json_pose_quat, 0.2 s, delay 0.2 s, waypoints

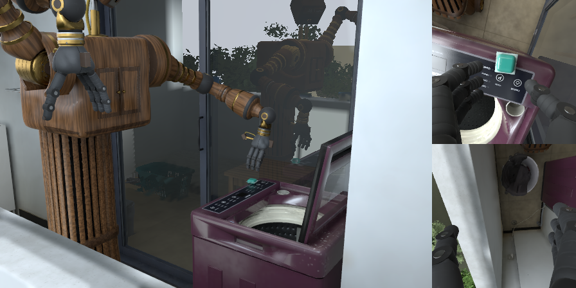R 435 -370 1368, 0 0 -100, 0 100 0, 126, tips 0 -75 145, 23 74 147, 0 74 147, -23 74 147. L 341 610 983, -15 -12 -98, -20 98 -9, 58, tips 0 39 145, 23 -37 147, 0 -37 146, -23 -37 147. Camera 1282 -951 1515, -58 78 -23, 80 60 0
{"right": {"position": [0.435, -0.370, 1.368], "rotation": [0.000, 0.000, -1.000, 0.000], "gripper": 0.126, "thumb": [0.000, -0.075, 0.145], "index": [0.023, 0.074, 0.147], "middle": [0.000, 0.074, 0.147], "ring": [-0.023, 0.074, 0.147]}, "left": {"position": [0.341, 0.610, 0.983], "rotation": [0.082, 0.097, -0.991, 0.052], "gripper": 0.058, "thumb": [0.000, 0.039, 0.145], "index": [0.023, -0.037, 0.147], "middle": [0.000, -0.037, 0.146], "ring": [-0.023, -0.037, 0.147]}}

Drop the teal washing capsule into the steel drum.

{"left": {"position": [0.337, 0.608, 0.972], "rotation": [0.083, 0.076, -0.993, 0.043], "thumb": [0.000, 0.040, 0.145], "middle": [0.000, -0.036, 0.146]}}
